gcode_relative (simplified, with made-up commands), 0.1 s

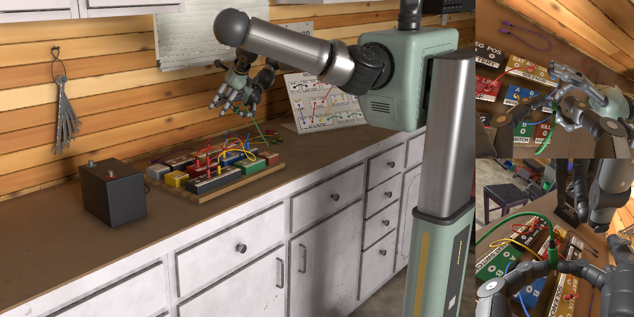R 650 133 221, -16 90 -41, 77 37 52, 6, tips 0 -13 129, 23 77 146, 0 11 130, -23 77 145. L 644 164 291, 62 -24 -75, 16 -89 42, 25, tips 0 22 145, 23 -102 129, 0 -20 147, -23 -103 129. Base. Camera -611 1358 658, 67 -66 -33, -70 -71 -2

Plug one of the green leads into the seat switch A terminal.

T1 G91 G1 X-0.9 Y0.1 Z0.3 A0.0 B0.0 C0.0 S0.0
T2 G91 G1 X0.4 Y-0.1 Z-0.1 A0.0 B0.0 C0.0 S24.5
